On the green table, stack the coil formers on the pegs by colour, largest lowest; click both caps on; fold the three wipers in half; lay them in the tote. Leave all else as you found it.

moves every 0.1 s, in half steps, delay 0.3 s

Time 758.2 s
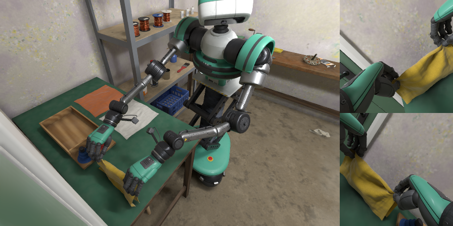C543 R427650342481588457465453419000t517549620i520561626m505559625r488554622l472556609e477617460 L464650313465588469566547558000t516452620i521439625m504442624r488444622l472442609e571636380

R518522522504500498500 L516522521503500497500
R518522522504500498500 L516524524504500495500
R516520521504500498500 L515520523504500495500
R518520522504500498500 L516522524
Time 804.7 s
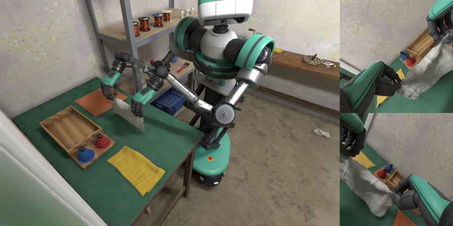C543 R423636424490597480455477414000t516543623i521557625m504556625r487551622l472554609e478643510 L460637395483597484573523564000t516455623i521442625m504445625r488448622l472447610e557630384

R533492447492500504500 L536492447493500505500
R536496450492500504500 L538496448493500505500
R541500451 L541502451496500505500
R542502452495500503500 L542502452496500505500
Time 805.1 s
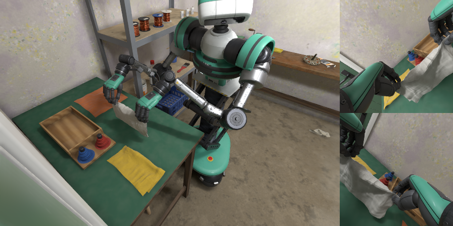C543 R430634411486595473456470415000t516543623i521557625m504556625r487551622l472554609e481645502 L467634383477595480571531563000t516455623i521442626m504445625r488448622l472447610e570631375

R542502452495500503500 L542502452496500505500
R541504453495500503500 L542502452496500505500e560492477
R541502453493498502500 L542502452496500505500
R542502452493500502500e503498484 L542502452495500503500
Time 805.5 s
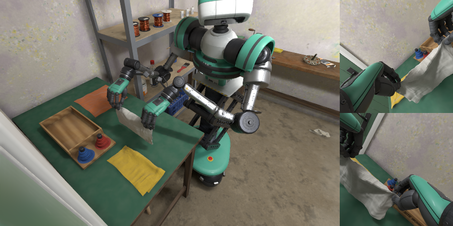C543 R436634402484594470456466417000t516543623i521557625m504556625r487551622l472554609e484646499 L474635374474594477570534562000t516455623i521442626m504445625r488448622l472447610e579631372

R542502452495500503500e497494487 L542502452495500503500
R541502453495500503500e496494486 L544502453496500505500
R540502455e492492488 L541502453497500503500
R533502463496500502500e493492489 L535502461497500503500
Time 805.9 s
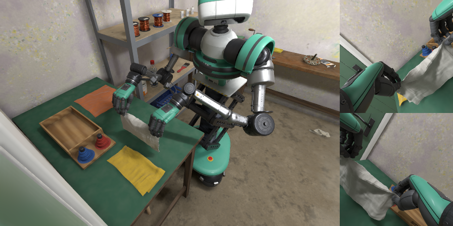C543 R445634392483592466457462418000t516543623i521557625m504556625r487551622l472554609e486647494 L483635363471592474569539561000t516455623i521442626m504445625r488448622l472447610e592630368

R523500472496500502500 L524500471
R514500486 L514500486
hold
hold
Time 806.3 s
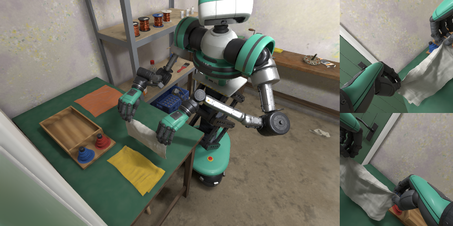C543 R453635383481591464458459419000t516543623i521557625m504556625r487551622l472554609e485645492 L491635354469591472568542560000t516455623i521442626m504445625r488448622l472447610e604626366

L499500502
hold
hold
hold
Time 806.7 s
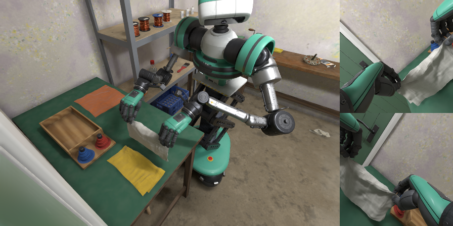C543 R454635381481591463458458420000t516543623i521557625m504556625r487551622l472554609e486646491 L492635352468591472568542560000t516455623i521442626m504445625r488448622l472447610e606625365

hold
R502506501 L502506501
R503514503 L502516501
R505524504 L503526503
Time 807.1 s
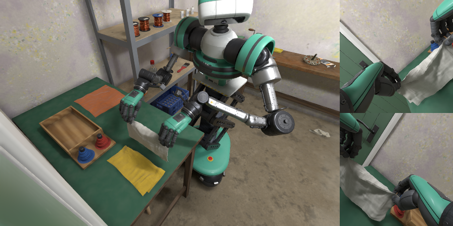C543 R454635381481591462458458420000t516543623i521557625m504556625r487551622l472554609e486646491 L492636352468591472568542560000t516455623i521442626m504445625r488448622l472447610e606625365

R503532505 L503530505
R505536507 L505534507
R505534509 L505534507
R510530513 L510532510
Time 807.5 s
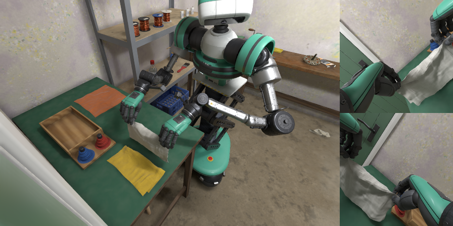C543 R455637381481591462458458420000t516543623i521557625m504556625r487551622l472554609e487647492 L493638352468591472568542560000t516455623i521442626m504445625r488448622l472447610e607626366

R513526519 L513528516
R516524521 L516526521
R516526521 L515524523
R515526520503500500500 L516526521
